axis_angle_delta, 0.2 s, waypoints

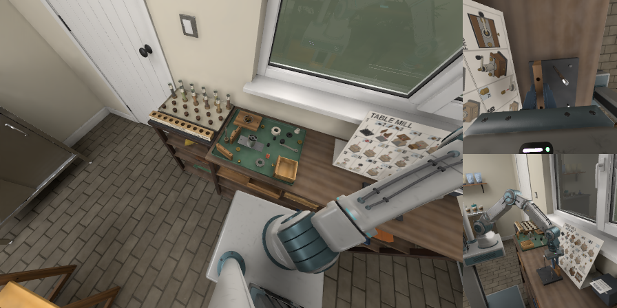R 438 -467 82, 0 0 -100, -100 5 0, 13. Base. Camera -14 173 754, 47 18 -87, 35 -94 0

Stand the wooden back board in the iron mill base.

position: 0.3 0.7 -0.2; gripper: 0.0
base: 0.0 0.0 -0.1
